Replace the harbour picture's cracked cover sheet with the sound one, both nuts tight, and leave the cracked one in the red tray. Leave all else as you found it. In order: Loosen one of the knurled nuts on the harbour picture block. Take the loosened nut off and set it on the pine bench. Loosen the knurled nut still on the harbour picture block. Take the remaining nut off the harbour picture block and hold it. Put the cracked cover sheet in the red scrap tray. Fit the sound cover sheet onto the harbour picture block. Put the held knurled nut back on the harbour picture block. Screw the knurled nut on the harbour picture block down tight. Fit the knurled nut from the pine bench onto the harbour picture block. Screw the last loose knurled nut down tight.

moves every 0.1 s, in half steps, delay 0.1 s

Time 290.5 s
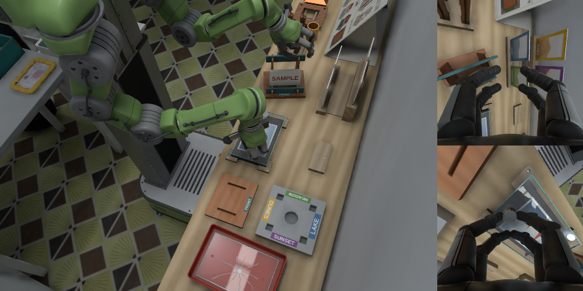C560 R507734379505600501481500598019t518483646i518517646m482507642r482493642e430695383 L550699449557582507578450462032t519524647i518476647m482476646r482524646e457689475

R496498482500622500500t501512495i500483493m500494497r500506497
R492498483500622500500t500513495i500481492m500493496r500507496
R488498484500622500500t500515494i500479491m500491496r500509496
R485498487500622500500m500490496r500509496
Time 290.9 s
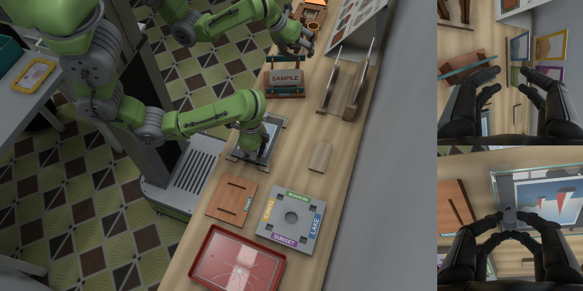C560 R506734375504600497564500577018t518483646i518517646m482506642r482494642e431698383 L550699449557582507578450462032t519524647i518476647m482476646r482524646e457689475

R483498490500622500500i499478491e496496501
R482498494500622500500t500514495i499479492m500491497e492484500 Le496496501
R481498498500620500500t500513495i499480492m500493497r500508497
R480498503500620500500t500512496i499482493m500494497r500506498
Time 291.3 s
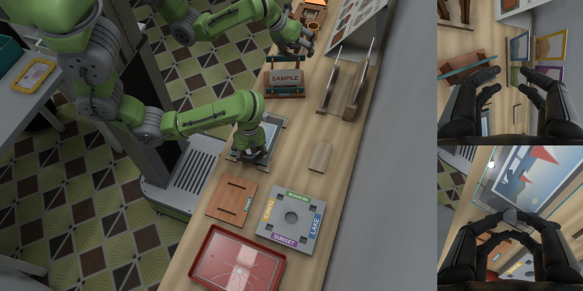C560 R503734373500600494600500499018t518483646i518517646m482506642r482494642e430697383 L550699449557582507578449462032t519524647i518476647m482476646r482524646e457688475

R482498504500614500500t500509497i500487495m500496498r500504498
R489498505500576500500t500503499i500495499m500499499r500502499
R495498503500534500500t500500499i500501500m500501500r500500499
Rt500499500i500501500r500499500
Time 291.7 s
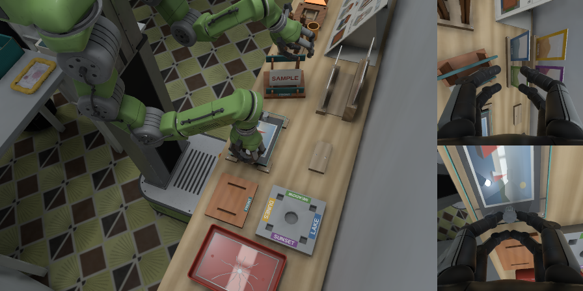C560 R500734374497600495584500445021t518482646i518518647m482507643r482493642e430698383 L550699449557582507578450462032t519524647i518476647m482476646r482524646e457688475

Rt500499500i500502500m500501500r500498500
Rt500498500i500502500m500502500r500498500
Rt500495500i500505500m500508501r500492501
Rt500495500i500504500m500512503r500489503
Rt500497500m500512503r500489503
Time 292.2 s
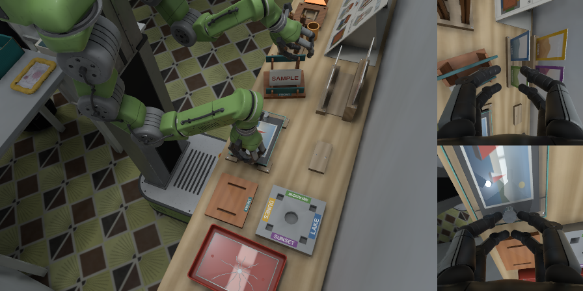C560 R500734374497600495583500445029t518478647i518522647m482512643r482488643e430698383 L550699449557582507578450462032t519524647i518476647m482476646r482524646e457688475

R500500498500474500500m500509502r500491502e496492501 Le500502500
R507500494500428500500r500495501
R513498495502394500500m500503501r500497501
R516498498500382500500r500498501
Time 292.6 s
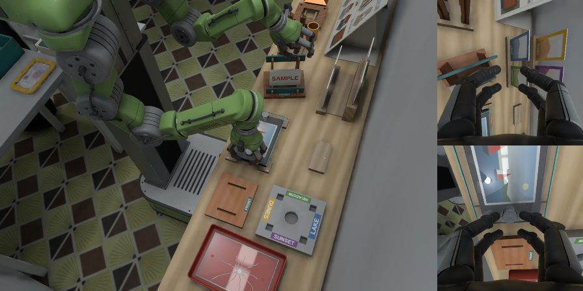C560 R501734373498600495597500475032t518476646i518524647m482522646r482478646e430696383 L550699449557582507578449462032t519524647i518476647m482476646r482524646e457688475

R515498503500382498500
R514498507500380498500m500501500
R513498511500380500500
R511498514500380500500
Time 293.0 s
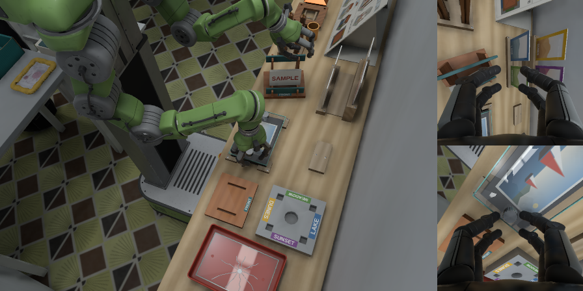C560 R505734374503600496581500558032t518476646i518524647m482524647r482476646e430695383 L550699449557582507578450462032t519524647i518476647m482476646r482524646e457688475

R507498515500382500500
R504498516500382500500
R500498518500382500500
R496500517500380500500
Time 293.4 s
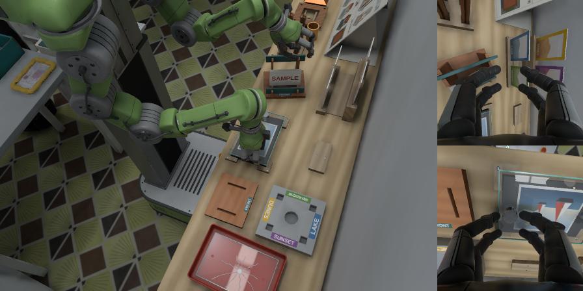C560 R507734377505600499508500600032t518476646i518524647m482524647r482476646e430692383 L550699449557582507578450462032t519524647i518476647m482476646r482524646e457688475

R494498518500380498500
R490498517501380498500
R487498513500382500500
R484498510500382500500
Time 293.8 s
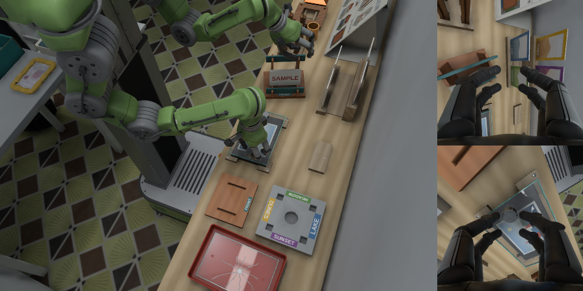C560 R506734381504600504429500570032t518476646i518524647m482524647r482476646e428689383 L550699449557582507578450462032t519524647i518476647m482476646r482524646e457688475

R481498506500380500500
R480500503500380500500
R482498500500380500500
R481498496500380500500
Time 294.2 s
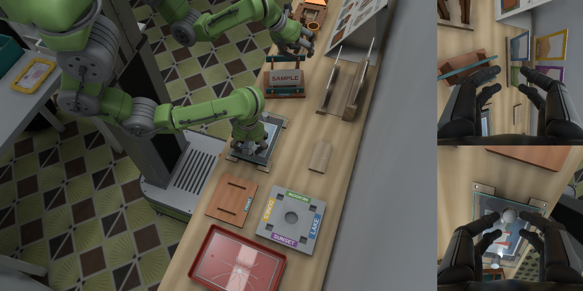C560 R502734382500600505400500491032t518476646i518524647m482524647r482476646e427685383 L550699449557582507578450462032t519524647i518476647m482476646r482524646e457688475

R482498492500380500500
R485500489500382500500
R489498486500382500500t500505500i500495500m500495500r500505500
R490498484500380498500
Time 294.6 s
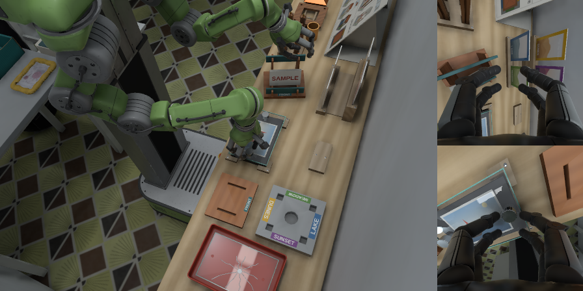C560 R499734381495600503443500418032t518476646i518524647m482524647r482477646e425680383 L550699449557582507578449462032t519524647i518476647m482476646r482524646e457688475

R493498487500406500500t500505500i500495500m500495500r500505500
R497500495500452500500i500498500m500498500r500502500
Rt500508497i500489496m500489496r500510496
Rt500517492i500474488m500476489r500524489
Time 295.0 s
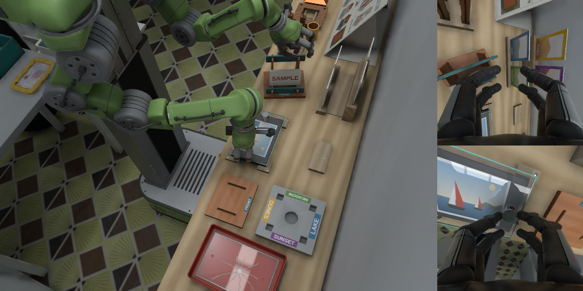C560 R498734378495600500493500400022t518481647i518519647m482519646r482482646e425678383 L550699449557582507578449462032t519524647i518476647m482476646r482524646e457688475

Rt500525487i500464479m500466481r500534481
R501498504500528500500t500523489i500467482m500477487r500523487
R503496512500574500500i500468483m500481490r500519490
R506496515500608498500t501522490i500469485m500483491r500517491e500504500 Le500502500
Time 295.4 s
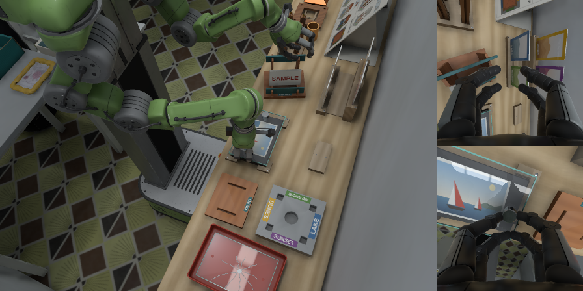C560 R498734379495600501479500402018t518483645i518517645m482505641r482495641e425679383 L550699449557582507578450462032t519524647i518476647m482476646r482524646e457688475

R507496515500620498500t501521491i500470486m500484492r500516492
R511496512500622500500t500520491i500472486m500485492r500515492
R514498509500624500500t500519492i500473487m500486493r500514493
R515498505500622500500t500518493i500475489m500488494r500512494
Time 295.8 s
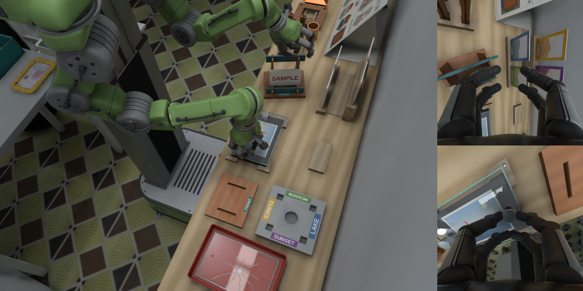C560 R501734382497600505412500453018t518483646i518516646m482505641r482495641e426682383 L550699449557582507578450462032t519524647i518476647m482476646r482524646e457688475

R515498501500622498500t500517493i500477490m500489495r500511495
R516498496500622498500t500516494i500478491m500490496r500510496
R515498493500622500500t500515494i500479491m500491496r500509496
R512498489500622500500t500514495i500480492m500493497r500507497
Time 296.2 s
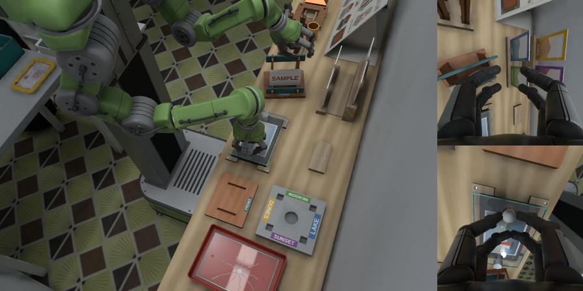C560 R505734382502600505408500538018t518482646i518517646m482506642r482494642e428687383 L550699449557582507578450462032t519524647i518476647m482476646r482524646e457688475

R509498486500624500500t500513496i500482493m500495498r500506498
R507498484500622500500t500512496i500484494m500496498r500504498
R502498483500622500500t501510496i500486495m500498499r500502499
R498498482500622500500t501508497i500488496m500501500r500499500
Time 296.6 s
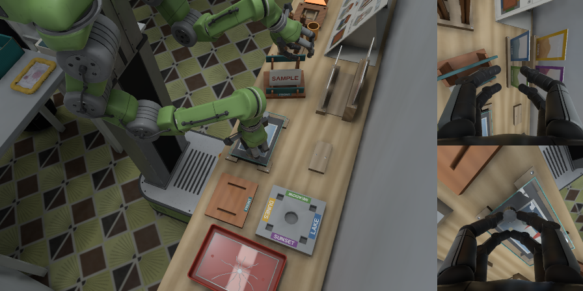C560 R507734379506600502472500596019t518482647i518517646m482506643r482494643e429691383 L550699449557582507578450462032t519524647i518476647m482476646r482524646e457688475

R495498481500622500500t501506498i500491497m500503501r500497501
R492500483500622500500t500505498i500492497m500504501r500496501
R488500484500622500500t500504498i500492497m500504501
R485498487500622502500t500505498i500491497m500502501
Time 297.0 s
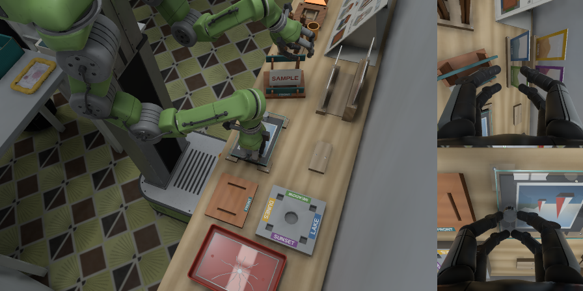C560 R506734375505600497557500582020t518482647i518518647m482510643r482491643e430694383 L550699449557582507578450462032t519524647i518476647m482476646r482524646e457688475

R481498490500622502500t500508497i500487495m500497499r500503499
R480500494500622500500t500512496i500482493m500491497r500509497
R479498499500622500500t500512495i500480492m500490496r500510496
R480498503500622500500t500511496i500482493m500494498r500506498
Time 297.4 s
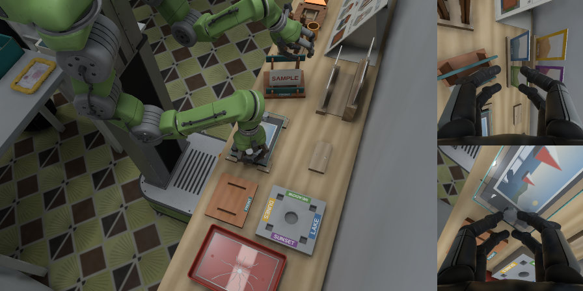C560 R503734373501600495600500508019t518483646i518518647m482507643r482494642e429696383 L550699449557582507578450462032t519524647i518476647m482476646r482524646e457688475

R481498506500622500500t500509496i500485494m500498499r500502499
R485498507500596500500t500504499i500492498m500499500r500501500
R493498504500552500500t500501500i500500501m500499500r500501500
R496498501500518500500t500499500i500501500m500501500r500499500
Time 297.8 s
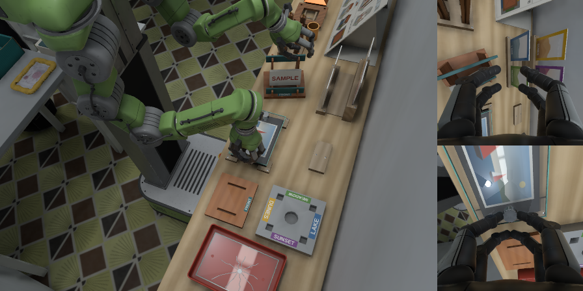C560 R500734375497600496577500437020t518482647i518518647m482507643r482493643e429697383 L550699449557582507578450462032t519524647i518476647m482476646r482524646e457688475

Rt500499500i500501500m500501500r500499500
R498500500t500498499i500502499m500502499r500498499
Rt500498500i500502500m500503500r500497500
Rt500495500i500505500m500511502r500489502
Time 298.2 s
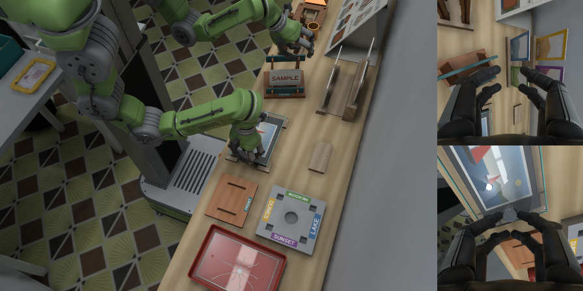C560 R500734375497600496575500434025t518480646i518521647m482509643r482491642e429697383 L550699449557582507578450462032t519524647i518476647m482476646r482524646e457688475

Rt500497500i500503500m500512503r500487503
R500498500500492500500t500498500m500511503r500489503
R505498495500450500500r500493502
R511500493502404500500m500504501r500496501
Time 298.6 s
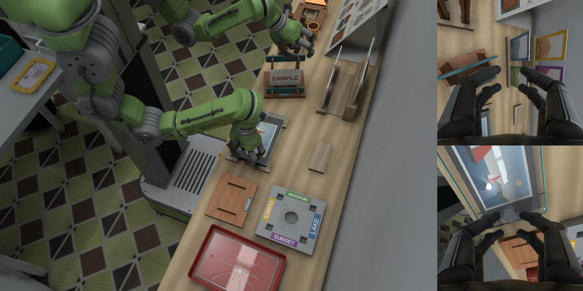C560 R500734374497600495584500445031t518477647i518524647m482521646r482479646e430697383 L550699449557582507578450462032t519524647i518476647m482476646r482524646e457688475

R513500495502382500500
R516498498500378498500
R515500503500378498500
R516498509500378500500
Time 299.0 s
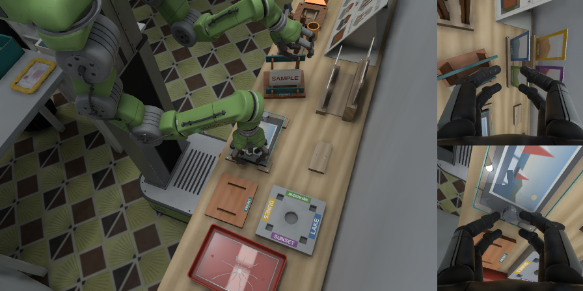C560 R504734374502600495596500529032t518476647i518524647m482523646r482477646e430696383 L550699449557582507578450462032t519524647i518476647m482476646r482524646e457688475

R513498511500378500500
R509498512500378498500
R507500515500378498500
R504500518500378500500
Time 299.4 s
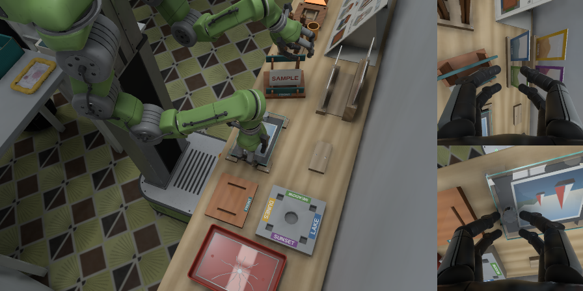C560 R507734376505600498537500593032t518476647i518524647m482523646r482477646e430694383 L550699449557582507578450462032t519524647i518476647m482476646r482524646e457688475

R500498518500378500500
R496498517500378498500
R492498518500378498500
R489498515500378500500
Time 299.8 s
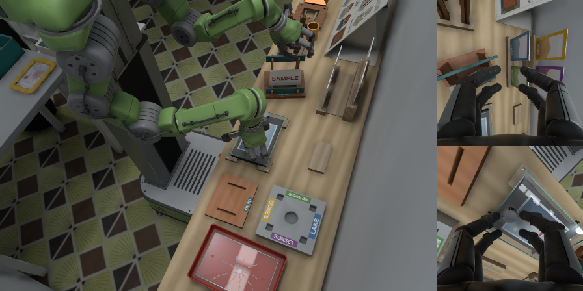C560 R506734380505600503451500587032t518476647i518524647m482523646r482477646e429691383 L550699449557582507578450462032t519524647i518476647m482476646r482524646e457688475

R487498513500378500500
R482500510500378500500
R481500506500378500500
R480498503500378500500
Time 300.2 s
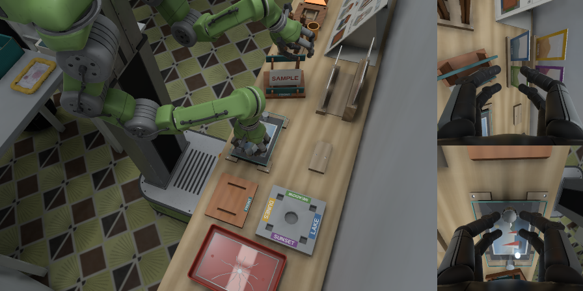C560 R503734382501600505401500517032t518476647i518524647m482523646r482477646e428687383 L550699449557582507578450462032t519524647i518476647m482476646r482524646e457688475

R481498498500378498500
R480498494501376498500
R481500490500376500500
R487500487500378500500t500503500i500496500m500498500r500502500
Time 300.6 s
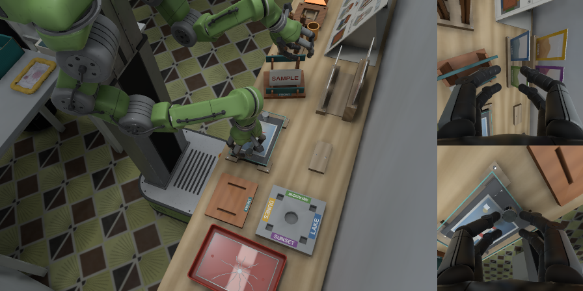C560 R499734381497600504425500433032t518476647i518524647m482523646r482477646e425683383 L550699449557582507578450462032t519524647i518476647m482476646r482524646e457688475

R491498486500378500500t500505500i500494500m500496500r500504500
R493498485500386500500t500505500m500496500
R494500491500428500500t500505500i500495500m500496500r500504500
R497500497500472500500t501500500i500499500m500496501r500504501
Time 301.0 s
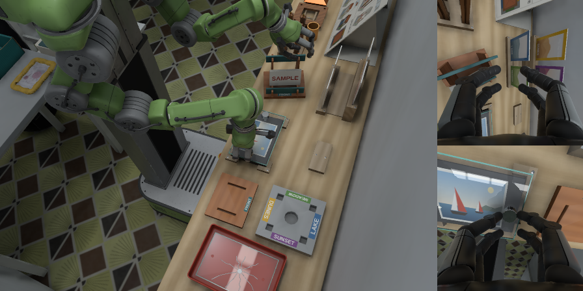C560 R498734378495600501491500400023t518481647i518519647m482519646r482480646e425679383 L550699449557582507578450462032t519524647i518476647m482476646r482524646e457688475

Rt500510496i500485494m500487495r500513495
Rt500520491i500471486m500475488r500525488
R500498500500508500500t500522490i500469484m500475486r500525486
R502498508500550498500t500517493i500475489m500489495r500511495
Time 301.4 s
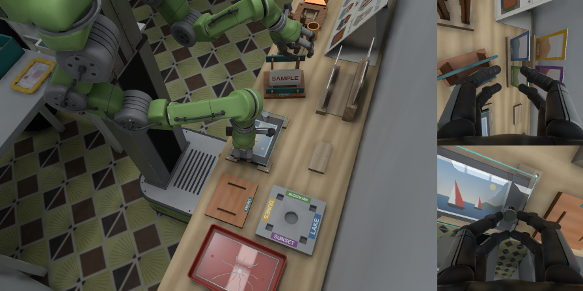C560 R498734378494600501491500400019t518483646i518517646m482505641r482495641e425679383 L550699449557582507578450462032t519524647i518476647m482476646r482524646e457688475

R503498514500594498500t500510496i500485494m500500501r500500501e498490500 Le500502500
R506498515500616500500t500508497i500489496m500503502r500496502
R509498514500622500500t500509497i500487495m500501501r500499501
R513498511500624500500t500511496i500485494m500498499r500502499
